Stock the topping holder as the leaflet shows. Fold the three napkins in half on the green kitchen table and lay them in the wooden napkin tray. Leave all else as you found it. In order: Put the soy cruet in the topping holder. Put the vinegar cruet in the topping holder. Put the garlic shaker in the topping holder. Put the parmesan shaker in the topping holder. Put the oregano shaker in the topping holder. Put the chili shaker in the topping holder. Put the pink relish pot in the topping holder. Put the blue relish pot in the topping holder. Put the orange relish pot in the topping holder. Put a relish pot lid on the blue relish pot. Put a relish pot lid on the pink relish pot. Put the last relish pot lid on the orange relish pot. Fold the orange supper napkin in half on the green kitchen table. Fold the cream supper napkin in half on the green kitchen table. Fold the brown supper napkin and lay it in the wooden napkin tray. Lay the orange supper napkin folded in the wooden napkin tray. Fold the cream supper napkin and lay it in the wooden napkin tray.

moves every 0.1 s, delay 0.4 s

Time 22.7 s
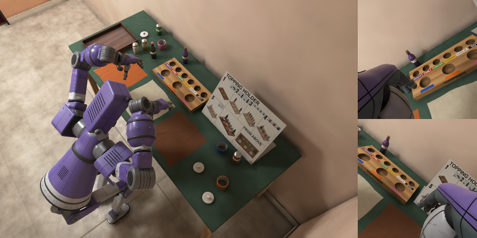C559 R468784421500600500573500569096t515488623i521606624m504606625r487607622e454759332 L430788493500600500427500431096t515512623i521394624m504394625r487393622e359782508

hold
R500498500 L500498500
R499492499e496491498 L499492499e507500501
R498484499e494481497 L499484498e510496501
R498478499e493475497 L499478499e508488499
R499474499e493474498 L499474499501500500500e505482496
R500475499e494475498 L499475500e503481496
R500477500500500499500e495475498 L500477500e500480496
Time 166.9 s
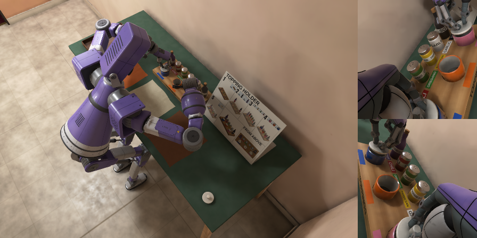C559 R508822483500600499521501598006t514536624i524556625m506557625r490543556e507784385 L471822533500600500400500502006t514465624i524445625m506443625r490457556e383782573

R499505500 L500504501500500500500t502486495
R500505500 L500504500
R500504500 L500504500
R500503500 L500502500
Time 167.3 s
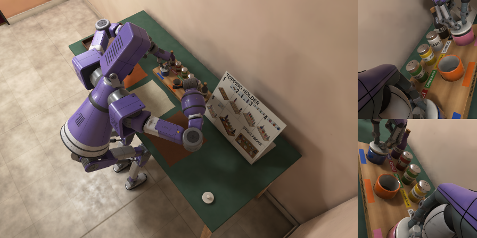C559 R508823483500600499520501598006t514535625i525556626m506557625r490543556e507784385 L471823533500600499400500503006t514465624i524445625m506443625r490457556e382782573

hold
hold
hold
Rt502508498i498495498m500497499 Lt501493498i499503499m500504499
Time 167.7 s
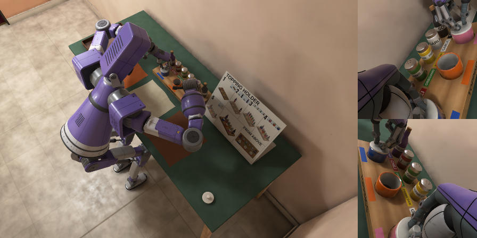C559 R508825483500600499520501598006t514535625i525556626m506557625r490543556e507785385 L471825533500600499400500503006t515465624i524445625m506443625r490457556e382783573

Rt500501500i500499500m500499500 L500500500t499500500i500501500m500501500
Rt500499500i500501500m500501500 Lt500501500i500499500m500499500
Rt500499500i500502500m500502500 Lt500501500i500498500m500498500
Rt500499500i500502500m500503500 Lt500501500i500497500m500498500
Rt500498500i500503500m500503500 Lt500502500i500497500m500497500
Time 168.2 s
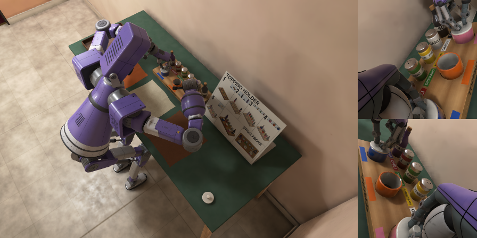C559 R508825483500600499520501598007t515535625i524556626m506557625r490543556e506785385 L471825533500600499400500503007t515466624i524445625m506442626r490457556e382783573

Rt500493499i500509499m500508499r500498504 Lt500508500i500490500m500492500r500502504
Rt500493499i499509499m500508499r500499505 Lt500507500r500501505
Rm500506500r500499505 Lt500504500r500501505
Rt501498500r500499505 Lr500501506
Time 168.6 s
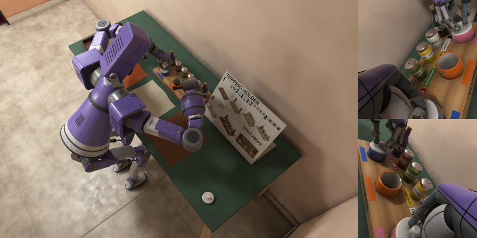C559 R508825483500600499520501598011t514533625i525559626m506560626r490543556e506785385 L471825533500600500400500503012t515468624i524442625m506440626r490457556e382783573

Rr500499505
Lr500501504
hold
hold
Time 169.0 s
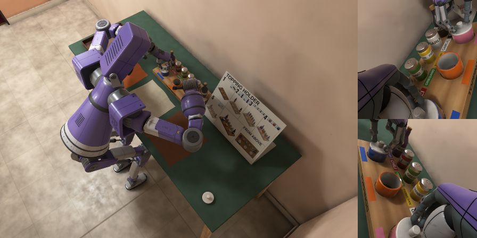C559 R508825483500600499520501598027t514526624i524568625m506568625r490541562e506785385 L471825533500600500400500503027t514474624i524433625m506433626r490459562e382783573

R500488500t500494500i500506500m500506500 L500491500t501505500i500494500m500495499
R501476498t500493500i500507500m500507500 L500481500t501511500i500489500m500489499
R502475494500501500500 L499476501t500512500i500488500m500488500
R504481488500504500500t500497500 L497477503t500508500
R506490479500507500500 L492482508500502500500
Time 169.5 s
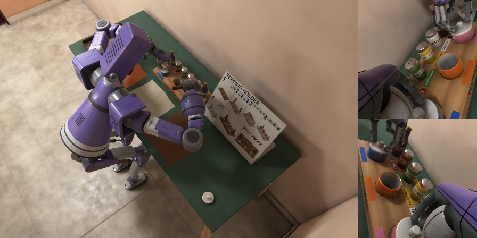C559 R508825483500600499520501598027t515526624i524568625m506568625r490541566e507785385 L471825533500600499400500503027t515474624i524432625m506432626r490460566e382782573

R507495473500510500500 L486487513500504500500
R508499468500511500500 L480491518500506500500e471494499
R509500467500512500500 L477494521500507500500
R510501467500512500500 L476496522500507500500
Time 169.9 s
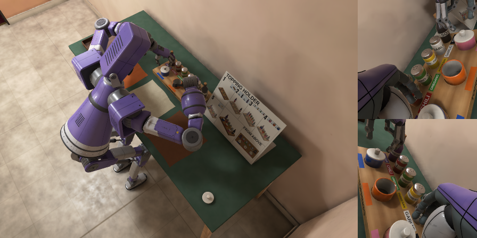C559 R509816480500600499522501598040t515519624i524575625m506575625r490541566e506782383 L470816534500600499400500503050t515486624i524420625m506420625r490460566e382780573

R510501466500512500500 L476497523500507501500
R511500464500512500500 L477496522500507500500
R511500463500513500500 L478496520500506500500
R511500462500514500500 L479496519500506500500
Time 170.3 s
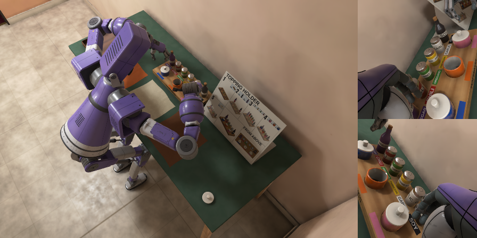C559 R512815468500600500537500593041t515519624i524575625m506575625r490541566e499781372 L463812541501600500401501511052t515487624i524420625m506420626r490460566e371778573

R510501461500514500500 L480496518500506501500
R509502459499513501500e469496477 L481497517500505501500
R507502458499513501500e466499477 L484497515501504500500
R505502457500513500500 L490498510
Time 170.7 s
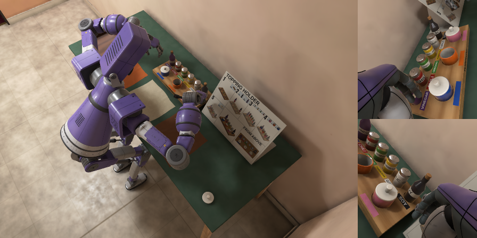C559 R517815451500600500555500583041t515519624i524575625m506575625r490541566e485778357 L452810551501600500402501521052t515487624i524420625m506420626r490460566e356778570

R503503456500513500500 L496499503500501500500
R502503456500513500500 L500500500
R502503456499512500500
R502503455499513500500e463499489
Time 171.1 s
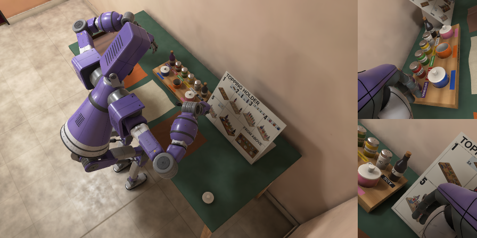C559 R521816433500600500571500571041t515519624i524575625m506575625r490541566e470776347 L445809558501600500404501528052t515487624i524420625m506420626r490460566e350778568

R502504455500513500500
R503504454500513500500
R503503454499513500500
R502503456500513500500e471500497
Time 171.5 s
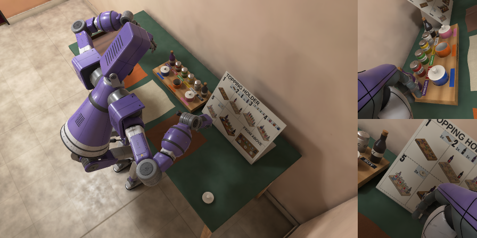C559 R521817417500600500581500558041t515519624i524575625m506575625r490541566e457774342 L444809558501600500404501529052t515487624i524420625m506420626r490460566e350778568

R502503455500513500500e473501498
R502503457500512500500e477501499
R502503458499512500500e481499500
R503503459499512500500e484501500
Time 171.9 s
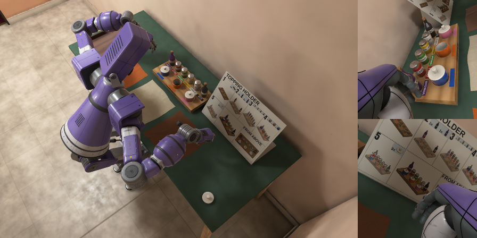C559 R523818395500600500592500540041t515519624i524575625m506575625r490541566e440774339 L444809558501600500404501528052t515487624i524420625m506420626r490460566e350778568

R503503459500512500500
R502503461500511500500
R502503461499511500500
R502503462499511500500
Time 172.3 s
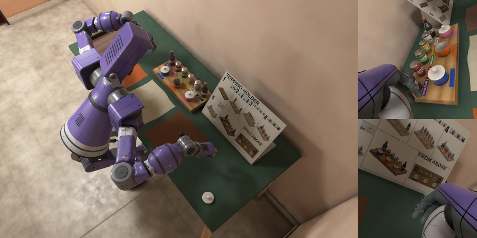C559 R523820377500600500597500523041t515519624i524575625m506575625r490541566e431774339 L444809558501600500404501528052t515487624i524420625m506420626r490460566e350778568

R502503463500511500500e494503500
R502502465500510500500e497504500
R502502466500510500500e498502500
R501503467499510500500e499501500
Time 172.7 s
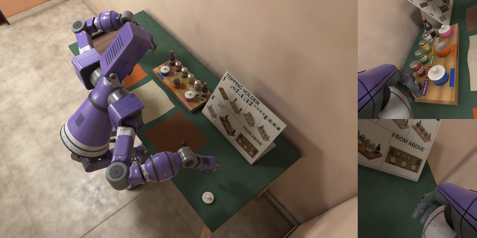C559 R524821363500600500600500508041t515519624i524575625m506575625r490541566e428774339 L444809558501600500404501528052t515487624i524420625m506420626r490460566e350778568

R501503469499509500500
R501507473500508500500
R502513480500506500500
R502520488499504500500
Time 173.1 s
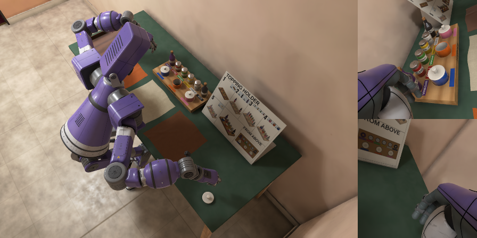C559 R525822347500600501600500493041t515519624i524575625m506575625r490541566e426775339 L444809558500600500404501528052t515487624i524420625m506420626r490460566e350778568

R500523495
R500517499500500500500
hold
hold
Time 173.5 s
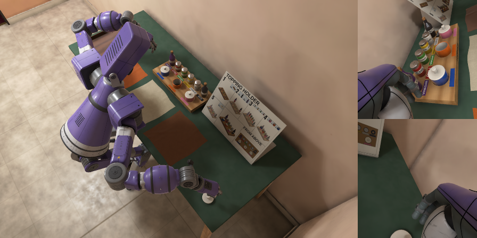C559 R525826336500600501598500481041t515519624i524575625m506575625r490541566e427776339 L444809558501600500404501528052t515487624i524420625m506420626r490460566e350778568

hold
R500503500t500506500i500496500m500495500
R500507499
R500509499i500496500m500495500
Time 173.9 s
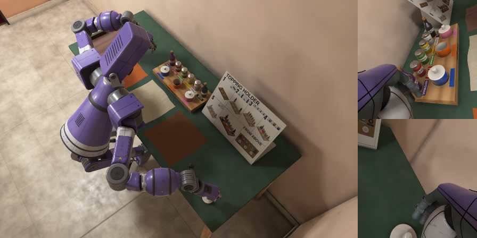C559 R526832335500600500598500481041t515519624i524575625m506575625r490541566e427777339 L444809558500600500404501528052t515487624i524420625m506420626r490460566e350778568

R500510500t500501500i500500501m500499500
R499511500t500506499i500498500m500498499r500500499
R499511500t500501500i500499500m501500500r500499500
R500509499500501499500t500505499i500497499m500497499e499506500
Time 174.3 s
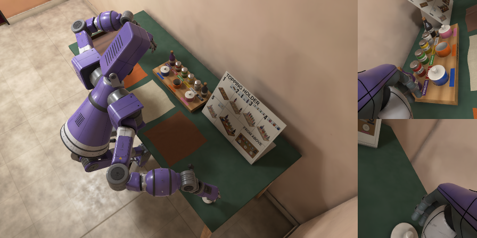C559 R525833335500600500598500481032t515524624i524572625m506570625r490541566e427777339 L444809558501600500404501528052t515487624i524420625m506420626r490460566e350778568

R500507500t500498500i500499500m500500501e501506500
R500504500e501503500
R500502500e501501500
hold
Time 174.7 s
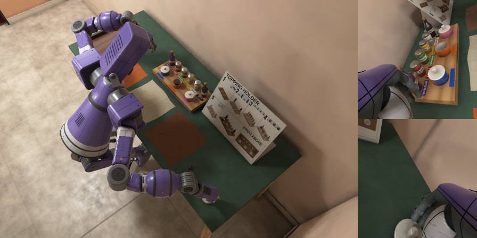C559 R525838335500600500598500480027t515527624i524570625m506569625r490540565e428778339 L444809558501600500404501528052t515487624i524420625m506420626r490460566e350778568

hold
Rt500501501i500497500m500497500
Rt500503501i500495500m500494500
Rt500504500i500495500
Rt500506500i500495500m500494500
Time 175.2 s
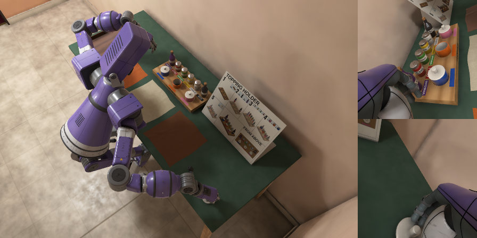C559 R525839335500600500598500480028t515525624i524569625m506569626r490540566e427780339 L444809558501600500404501528052t515487624i524420625m506420626r490460566e350778568

Rt500506500i500495500m500494500
Ri500495500m500494500
Rt500506500i500495500m500494500
Rt500506500i500495500m500497500
Rt500502499i500495500m500500499
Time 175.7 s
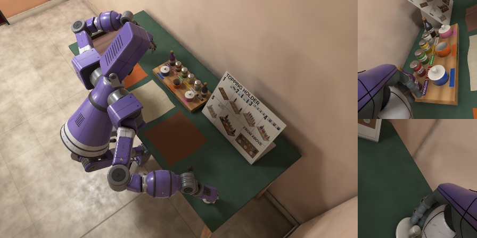C559 R525839335500600500598500480019t515529625i524564625m506562626r490540566e427780339 L444809558501600500404501528052t515487624i524420625m506420626r490460566e350778568

Rt500504499i500499500m500497499
Rt500509497i499497498m500494497
Rt501514496i498495498m500492497r500500497
Rt501516495i498494497m499491496
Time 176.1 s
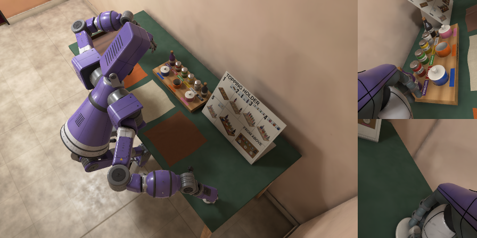C559 R525839335500600500598500480009t515534625i524557626m506557626r490540566e427780339 L444809558501600500404501528052t515487624i524420625m506420626r490460566e350778568

Rr500500497
Ri499493497r500500497
Rt502516495i499493498
Rr500500497
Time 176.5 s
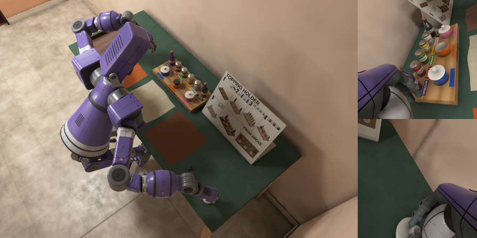C559 R525839335500600500598500480007t515535625i524557625m507557626r490540564e427780339 L444809558501600500404501528052t515487624i524420625m506420626r490460566e350778568

R500498500r500501497
R500488500
R500477500t501515495r500501498
R500471501
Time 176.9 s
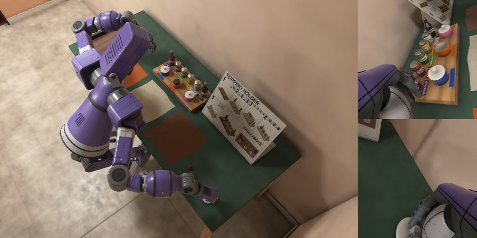C559 R525839335500600500598500480006t515535625i524557625m506556626r490540561e427780339 L444809558501600500404501528052t515487624i524420625m506420626r490460566e350778568

R500472505499499500500e498492501
R499479512500496500500i498492497r500501499e498495501
R499486520500494500500e498499500
R499492527500492500500
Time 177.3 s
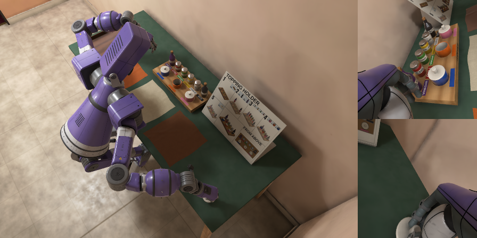C559 R525833335501600500598499480006t515536625i524557626m506556626r490541557e427778339 L444809558500600500404501528052t515487624i524420625m506420626r490460566e350778568

R499495531500491500500r500501499
R498497533500490501500
R498496534500490500500
R498496535500490500500
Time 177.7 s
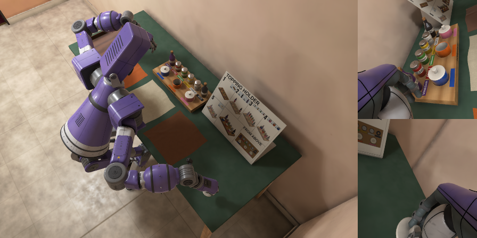C559 R525825341501600500599499486006t515536625i524557625m506556626r490542556e426775340 L445809558501600500404501528052t515487624i524420625m506420626r490460566e350778568

R498496536501490500500e506502500
R498496537501489500500e506504499
R499495538500489500500
R499495538500489500500
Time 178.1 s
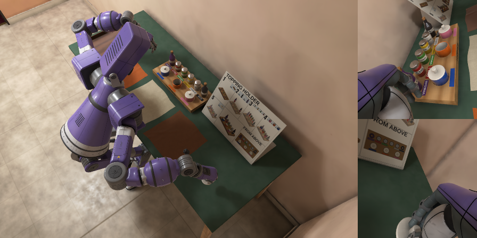C559 R524823355501600499600499500006t515536625i524557625m506556626r490543556e426774339 L444809558500600500404500528052t515487624i524420625m506420626r490460566e350778568

R498496540500489500500
R497496542501488500500t500515495e516501500
R498495542501488500500e518501500
R498495541500488500500e522501501
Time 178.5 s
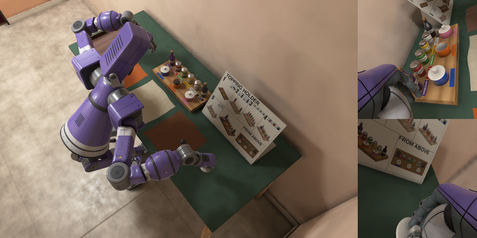C559 R524821370501600499599500516006t515536625i524557625m506556626r490543556e429774339 L444809558500600500404500528052t515487624i524420625m506420626r490460566e350778568

R498495543500487500500e524500501
R498495544500487500500e529501503
R498496543500488500500e529502503
R498495545500487500500e533502505
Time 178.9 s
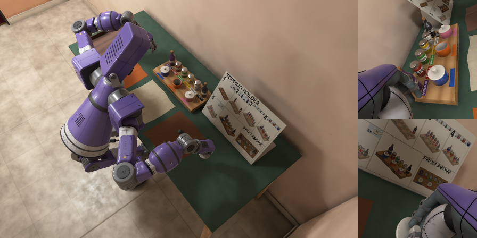C559 R523819390501600500594500534006t515536625i524557625m506556626r490543556e438774339 L444809558500600500404500528052t515487624i524420625m506420626r490460566e350778568

R498495545501487501500e535502507
R498495546501487501500e538502510
R498495545500487500500e539502513
R497495544500487500500e539504515
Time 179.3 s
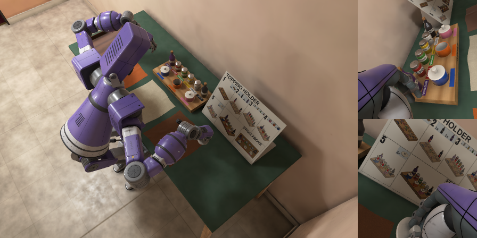C559 R522818406501600499587500549006t515536625i524557625m506556626r490543556e447774340 L444809558500600500404500528052t515487624i524420625m506420626r490460566e350778568

R497495545501487500500e540505519
R495495543501488499500
R491497542500488500500
R487498541500488500500
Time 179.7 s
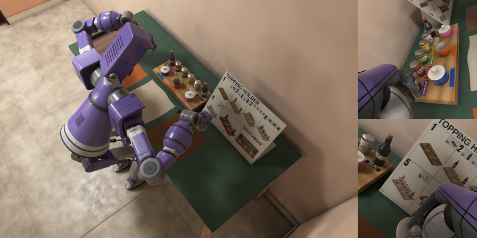C559 R521816425500600499576500565006t515536625i524557625m506556626r490543556e463775344 L444809558500600500404500528052t515487624i524420625m506420626r490460566e350779568

R484499541500488500500
R482499539500488500500
R482499538501488500500
R483499537501489500500
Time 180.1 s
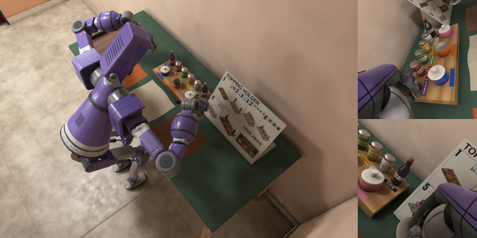C559 R518814444500600500563500578006t515536625i524557625m506556626r490543556e479777352 L444809558500600500404500528052t515487624i524420625m506420626r490460566e350778568

R483499537500489500500e526501531
R483499537500489500500
R483499535501490500500
R484500533501491500500
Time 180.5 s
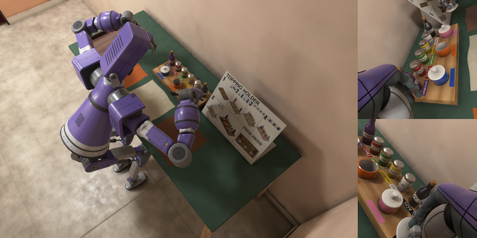C559 R511814460500600500549500587006t515536625i524557625m506556626r490543556e492779363 L444809558500600500404500528052t515487624i524420625m506420626r490460566e350778568

R485499532500491500500
R485499533500490500500
R485500533500490500500t499515495m500493497
R486501531501492500500
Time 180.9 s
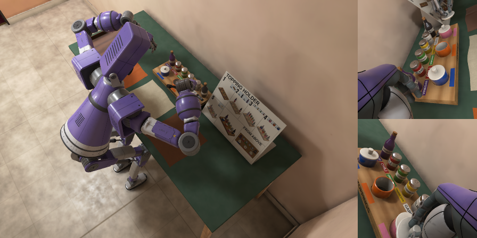C559 R504813475500600500535500594006t515536625i524557625m506556626r490543556e503780377 L444809558500600500404500528052t515487624i524420625m506420626r490460566e350778568

R487502529501494500500e508499533
R487503530500495500500
R487503529500495500500
R488506526501495500500
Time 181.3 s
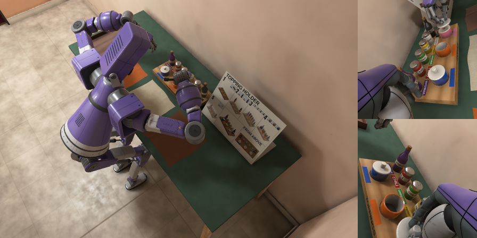C559 R497813490500600500521500598006t514536625i524557625m506557626r490543556e511782396 L444809558500600500404500528052t515487624i524420625m506420626r490460566e350778568

R490509523501496500500
R493516517
R496520510
R498515504
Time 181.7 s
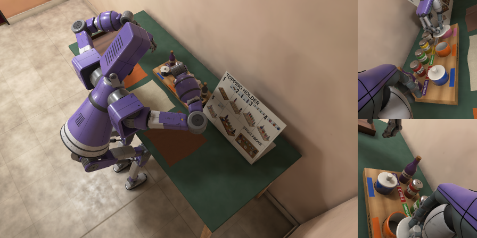C559 R492815503500600500513500599006t514536625i524557625m506557626r490543556e513783409 L444809558500600500404500528052t515487624i524420625m506420626r490460566e350778568

hold
hold
hold
R500501500
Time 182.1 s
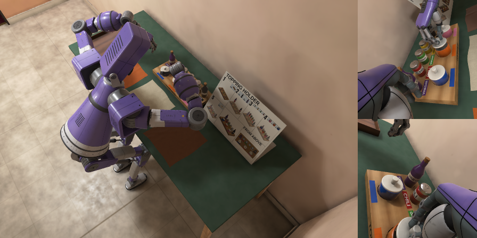C559 R490822508500600500511500599006t514536625i524557625m506557626r490543556e513786414 L445809558500600500404500528052t515487624i524420625m506420626r490460566e350778568

R500503500t501515495i498492497
R500505500
R500505500
R500505500
R500504500499499500500
